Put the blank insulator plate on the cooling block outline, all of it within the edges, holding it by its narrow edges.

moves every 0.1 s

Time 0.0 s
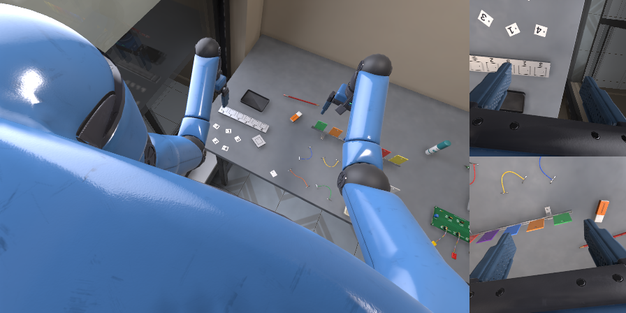C567 R594672363500600500416500554094e573620287 L482684393500600500416500554094e469643316

hold
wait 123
L508501491500502500460
L517504481500504500460
L524506473500506500460
R500499499 L528506468500507500500
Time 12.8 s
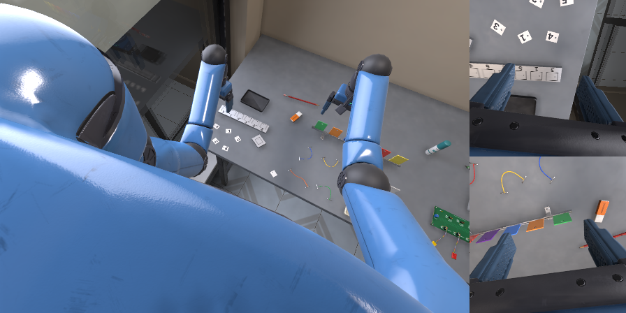C567 R594672363500600500416500554094e573620286 L488686386500600500419500558079e471646310

L530507465500507500460
L530508465500507500465
L530508466499507500500
L530508466499508500500
L530509467500508499500
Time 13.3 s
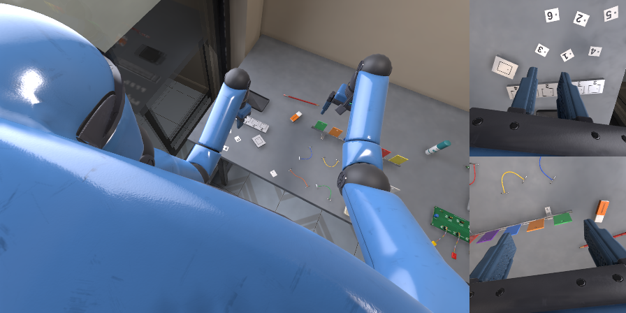C567 R594672363500600500416500554094e573620287 L503690369499600500427499568029e472650296

L530509466500507499500
L530508466499507500500
L530509466499507500500
L530510467500507499500
L530510467500508499500
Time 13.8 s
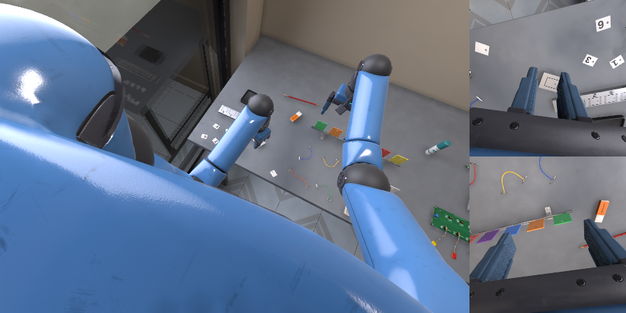C567 R594672363500600500416500554094e573620287 L522695348500600500438499579029e472651288

L530510466499508499500
L530512467499507499500
L530514468500507500500
L528515469500507500500
L521515477500506499500
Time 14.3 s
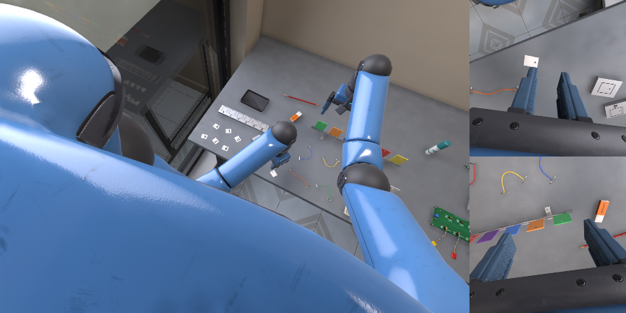C567 R594672363500600500416500554094e573620287 L539703330499600500450499587029e473651285

L512513487499504499500
L505507494
hold
L500500500
hold
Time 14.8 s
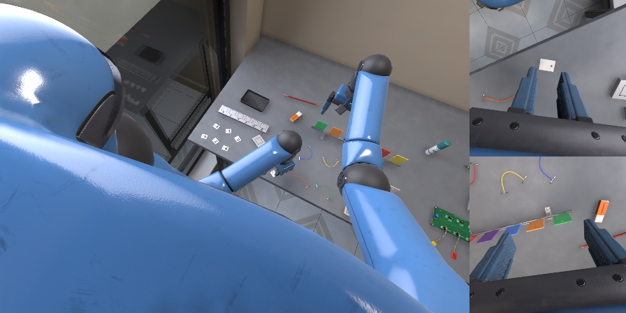C567 R594672363500600500416500554094e573620286 L542706326500600500453500588029e474651284

hold
hold
hold
hold
hold
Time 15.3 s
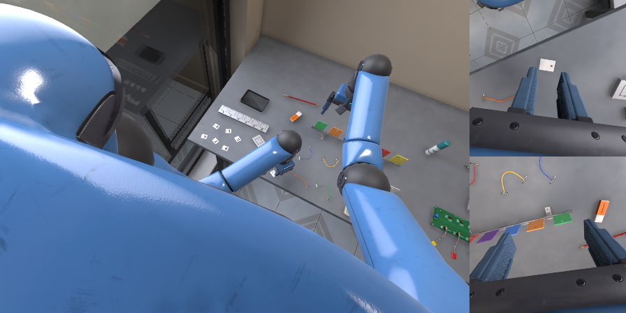C567 R594672363500600500416500554094e573620287 L542706326500600500453500588029e474651284

hold
hold
hold
hold
hold
